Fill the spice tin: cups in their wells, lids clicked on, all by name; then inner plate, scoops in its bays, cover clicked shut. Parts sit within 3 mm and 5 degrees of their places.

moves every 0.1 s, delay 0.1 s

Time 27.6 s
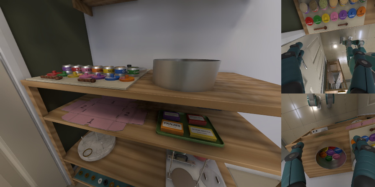C522 R517472295500600500411500545126t500425646i512574647m488574647e584426265 L418446332500600499589500454126t500575645i512426647m488426647e390412267 E528522

hold
B505499500
B518496500
B533492500
B544489500
B546489500
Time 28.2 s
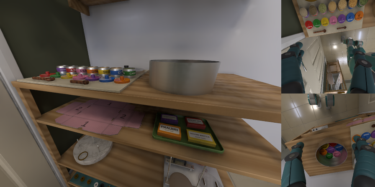C522 R517471295501600501411500545126t500425646i512574647m488574647e583426263 L418446332500600500589500454126t500575645i512426647m488426647e389412266 E528522

B537491500
B521495500
hold
hold
hold
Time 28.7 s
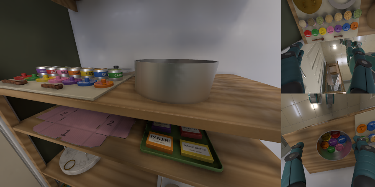C523 R517472296500600500411500545126t500425646i512574647m488574647e584426264 L418446332500600499589500454126t500575645i512426647m488426647e390412267 E528522

hold
hold
hold
hold
E501498
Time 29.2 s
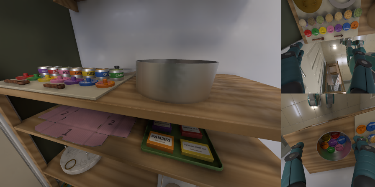C522 R517472295500600500411500545126t500425646i512574647m488574647e584426265 L418446332500600499589500454126t500575645i512426647m488426647e390412267 E528522

E508484
E519462
E527445
E526448
hold
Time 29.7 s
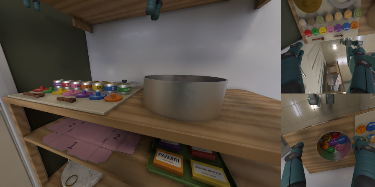C515 R521474294500600500414500551126t500425646i512574647m488574647e586429259 L424449336500600499586500448126t500575645i512426647m488426647e393415274 E531515

hold
hold
hold
hold
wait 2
R508500491 L495511502500496500500t500498501i500502501m500502501e493507502
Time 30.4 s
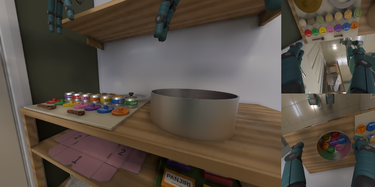C509 R525477293500600500417500556126t500425646i512574647m488574647e588431254 L431452341500600499582500443126t500575645i512426647m488426647e396418280 E534509

R517500480 L489523505500492500500t500492503i500506502m500506502e486516504
R524500472 L484535507500488500500t500495500i500505500m500505500e482521504
R527500467 L481543509500485500500e485516498
R529499465 L479547510500484500500t500499498i500502499m500502499e488513496
R530500465 L478548510500484500500t500495499i500503499m500503499e489513496
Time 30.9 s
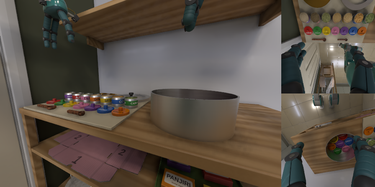C509 R536477280500600501417500556126t500425646i512574647m488574647e599432246 L424468345500600499592499461121t500569646i512432647m488432647e389425281 E534509

R529500465 L478548510500484500500t500497500i500504500m500504500e493509497
R529499465 L477548510500483501500t500493500i500507500m500507500e497503498
R530499466 L477548511501482501500t500495501i500503501m500503501
R530500466 L478546513501483501500t500488502i500509502m500509502
R529500465 L479539518501482501500t500498500i500505500m500505500
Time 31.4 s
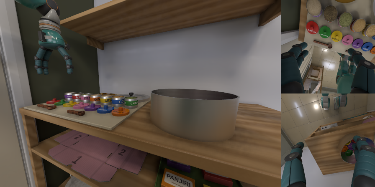C509 R552477262500600501417500556126t500425646i512574647m488574647e614434226 L412494350500600499600500491107t500562646i512438647m488438647e386429280 E534509

R529500465 L480531523501482500500t500493499i500509499m500509499
R529500465 L481522528501482500500t500495498i500507498m500507498
R529500465e510507445 L484514532500482500500t500493499i500509499m500509499
R529499466e505506442 L485510534500482501500t500494500i500504500m500504500
R530499466 L486508533501482501500t500493500i500505500m500505500
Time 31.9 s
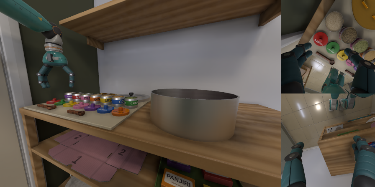C509 R568477243500600501417500556126t500425646i512574647m488574647e623438199 L402508365501600499597499525085t500552646i512450646m488450646e388433291 E534509

R530500465 L489507527501486501500t500493500i500505500m500505500
R529500465 L493505520501490500500i500505500m500505500
R529500465 L496502510t500500499i500504500m500504500
R529500465 L498500503500498500500t500500499
R529499465500500500500 Lt500499500
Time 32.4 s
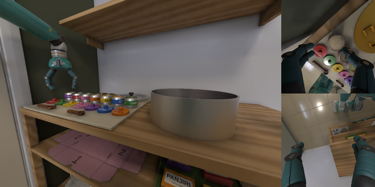C509 R584476224500600500417500556126t500425646i512574647m488574647e619444166 L398510376501600500590500543072t500545645i512456647m488456647e390439302 E534509

R528499466 Lt500495500i500505500m500505500
R524500471 Lt500499501i500501500m500501500
R519500478e483509475
R511500488 Lt500501500
hold
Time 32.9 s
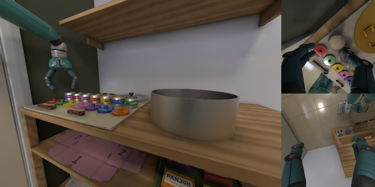C509 R597476209500600501417499556126t500425646i512574647m488574647e606449142 L398510376500600500590500544069t500544646i512458647m488458647e390440302 E534509

hold
hold
L505498505
L510496510
R500500500 L512496512
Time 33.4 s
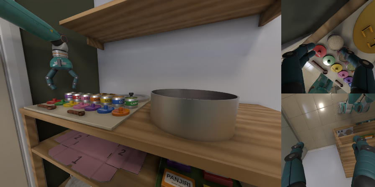C509 R597476209500600500417500556126t500425646i512574647m488574647e605449141 L399510377501600500590500544069t500544645i512458647m488458647e390440303 E534509

L510497510500500501500
L506498506
hold
hold
hold
hold
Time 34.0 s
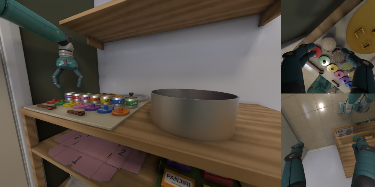C509 R597476209500600500417500556126t500425646i512574647m488574647e605449141 L403509380500600500590501543069t500544645i512458647m488458647e392443307 E534509

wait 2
L500507500
L500515500t500499500
L500519500t500495500i500504500m500504500
L500519500501500499500t500496500i500503500m500503500
L500517500t500489500i500511500m500511500
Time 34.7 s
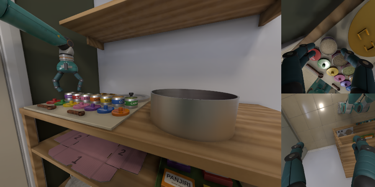C509 R597476209500600500417500556126t500425646i512574647m488574647e605449141 L403515380500600500590500544065t500541645i512459647m488459647e392444307 E534509

L500513500t500497500i500502500m500502500
L500508500t500492499i500506499m500506499
Lt500495500i500505500m500505500
Li500505500m500505500
Lt500501500i500505500m500500501
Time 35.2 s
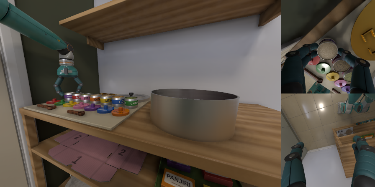C509 R597476209500600500417500556126t500425646i512574647m488574647e605449141 L403520380501600501590499544049t500533645i512467647m488467647e392444308 E534509

Lt500495499i500503499m500503499
Lt500488498i500507499m500508499
Lt500483496i500510498m500512498
Lm500511498
Lt500484496i500512498m500513498
Lm500513497
L500498500
L500488500
L500477500
L502469499
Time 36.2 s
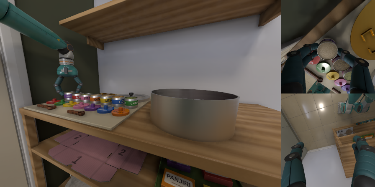C509 R597476209500600500417500556126t500425646i512574647m488574647e605449141 L403519380501600500590499543046t500531645i512468646m488468646e392444307 E534509

L506466498
L520473491500497500500e497497494
L536484484499494500500
L546492479499493500500
L548495477500492500500
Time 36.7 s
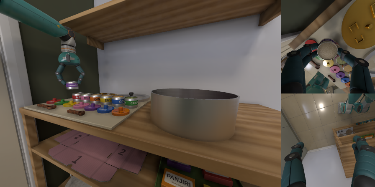C509 R597476209500600500417500556126t500425646i512574647m488574647e606449141 L411503377500600501588500547046t500531645i512468646m488468646e391441304 E534509

L549497477500492499500
L550497477500492499500
L550498477499492499500
L550498477499492500500
L550497477499492500500
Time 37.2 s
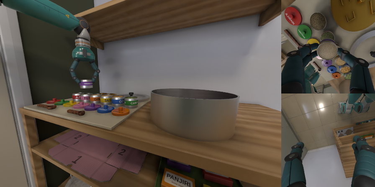C509 R597476209500600500417500556126t500425646i512574647m488574647e606449141 L437501364500600501580500560046t500531645i512468646m488468646e391440304 E534509

L550497478499492499500
L549497478500492499500
L549497477500492499500
L550497476499491500500e524526533
L550497477499491500500
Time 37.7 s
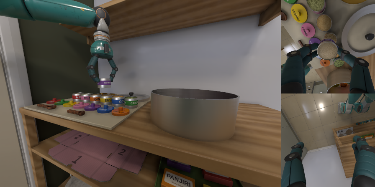C509 R597476209500600500417500556126t500425646i512574647m488574647e606449141 L464500352500600501571499571046t500531645i512468646m488468646e398450317 E534509

L550497477499492500500
L549498477499492500500
L549497477500492499500e546512525
Re500500501 L549498477500492500500e546502520
L550499476500492500500e548495517
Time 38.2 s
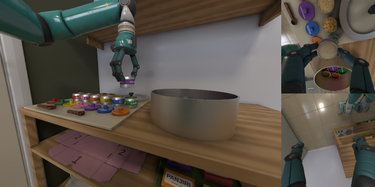C509 R597476209500600500417500556126t500425646i512574647m488574647e605449141 L490498339500600501559500580046t500531645i512468646m488468646e419461334 E534509

L550499477500492499500e548491513
L549499477500492499500e548490509
L548501477499492500500e550494507
L549500477499492500500e552496503
L548500478500492499500e549491499
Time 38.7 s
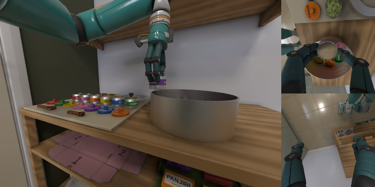C509 R597477209500600500417500556126t500425646i512574647m488574647e605449141 L514498328499600501548500588046t500531645i512468646m488468646e445458340 E534509

L542503481501493499500e541491497
L532510485500494500500e533498496
L518522491
L506532497500499499500
L500534500
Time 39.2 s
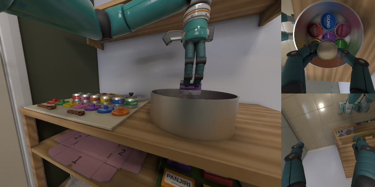C509 R597476209500600500417500556126t500425646i512574647m488574647e605449141 L536502318499600500536500593046t500531645i512468646m488468646e466457339 E534509

L499527500
L500515500
L500505500
hold
hold
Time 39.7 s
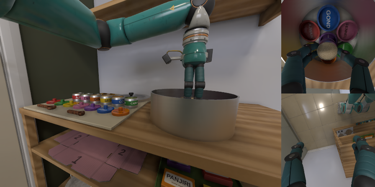C509 R597476209500600500417500556126t500425646i512574647m488574647e605449141 L536514318500600500536500593046t500531645i512468646m488468646e465463340 E534509

hold
L497502502
L494505504i500513497m500512498
L495508504
L497509502
L499510500
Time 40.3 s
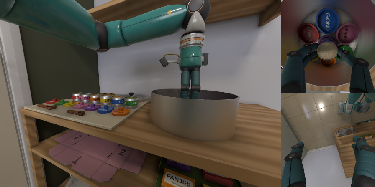C509 R597476209500600500417500556126t500425646i512574647m488574647e605449141 L534517319500600500536500593046t500531645i512468646m488468647e463464340 E534509

L500510500
L500506500
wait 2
L500501500t500492498i500506499m500506499
Lt500500499i500501500m500501500
Lt500502500i500499500m500498500
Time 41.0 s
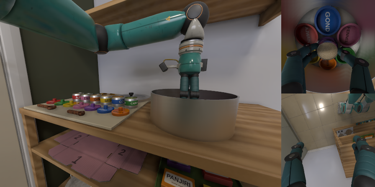C509 R597476209500600500417500556126t500425646i512574647m488574647e605449141 L534520319500600500536500593048t500532645i512468646m488467647e463466341 E534509

L500500501t500502500i500497500m500497500
L500499501t500503500i500496500m500496500
L500496500t500502500
L500486500t500502500m500499500
L500475500t500502500
L500468500
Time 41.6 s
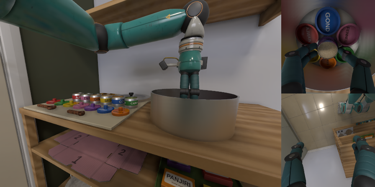C509 R597476209500600500417500556126t500425646i512574647m488574647e605449141 L534517319500600500536500593055t500535645i512464646m488464647e463465341 E534509

L499465500
L491472504
L482482509t500501500i500499500m500499500
L471492514499501499500
L462498518499501498500t500502500i500498500e454497500
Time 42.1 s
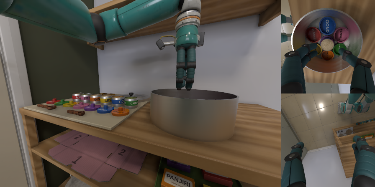C509 R597476209500600500417500556126t500425646i512574647m488574647e605449141 L530502321500600501536499593056t500537645i512464646m488463647e459458340 E534509

L456500522499501498500m500499500e447496497
L452500524499501498500i500498500m500498500
L451500524499501498500
L451500524499501498500t500502500i500498500m500498500
L451500524499501498500
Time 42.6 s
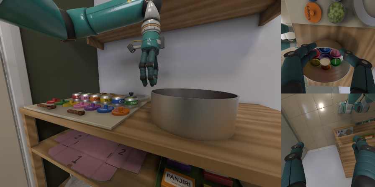C509 R597476209500600500417500556126t500425646i512574647m488574647e605449141 L507502332504600499538500592060t500539645i512462646m488462647e431456337 E534509

L451500524499501498500m500498500
L451500524499501498500i500499500m500499500
L451499525499501498500t500502500i500498500m500498500
L450499525500501498500
L450500524500501498500i500498500m500498500
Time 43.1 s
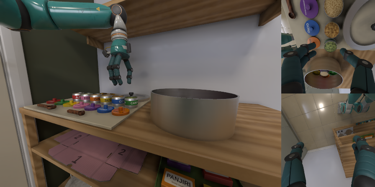C509 R597476209500600500417500556126t500425646i512574647m488574647e605449141 L481502345508600496540500592063t500541645i512460646m488460647e405452324 E534509

L451500524499500498500
L451500524499501498500t500502500i500498500m500498500
L452502524
L456505522500501499500m500499500
L470512514
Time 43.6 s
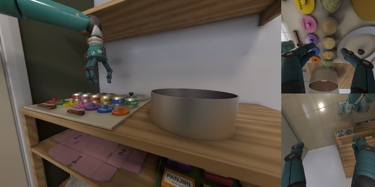C509 R597476209500600500417500556126t500425646i512574647m488574647e605449141 L457502357512599495541500591067t500543645i512458646m488458647e393446310 E534509

L485518507
L496514502500500500500
hold
hold
hold
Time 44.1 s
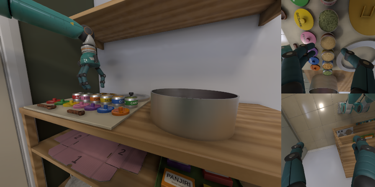C509 R597476209500600500417500556126t500425646i512574647m488574647e605449141 L446508362514599494542500591069t500543645i512458646m488458647e391445308 E534509

hold
L499507500
L499515500t500499500i500501500
L499519499t500495500i500504500m500504500
L499519499t500496500m500503500
L499516500t500489500i500511500m500511500
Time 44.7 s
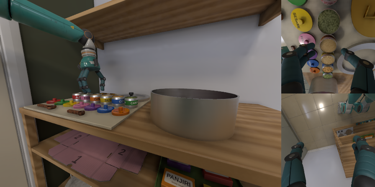C509 R597476209500600500417500556126t500425646i512574647m488574647e605449141 L446513362513599494542500591067t500542645i512459646m488458647e391445308 E534509

L500514500t500498500i500502500m500502500
L500508500t500492499i500506499m500506499
Lt500501500i500505500m500505500
Li500505500m500505500
Li500504501m500500501
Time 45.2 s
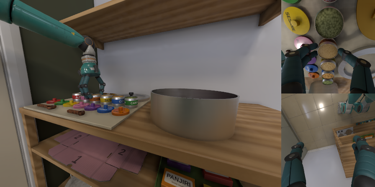C509 R597476209500600500417500556126t500425646i512574647m488574647e605449141 L446519362514599494542500591051t500534645i512467646m488466646e392446308 E534509

L500500500t500494500i500502500m500502500
Lt500487498i500506499m500507499
Lt500482496i500510497m500511497
Li500511497m500511497
Lt500484496i500513497m500513497
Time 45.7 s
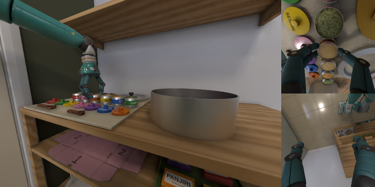C509 R597476209500600500417500556126t500425646i512574647m488574647e605449141 L446519362514599494542500591047t500533645i512469647m488468647e392446308 E534509

hold
L500498500
L500488500
L500476500
L502468499e497502498
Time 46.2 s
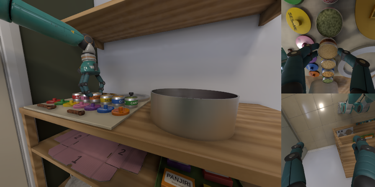C509 R597476209500600500417500556126t500425646i512574647m488574647e605449141 L446515362514599494542500591046t500532645i512470646m488468646e391446308 E534509

L506466497e499502500
L522473491
L537484483
L547489479
L550493477
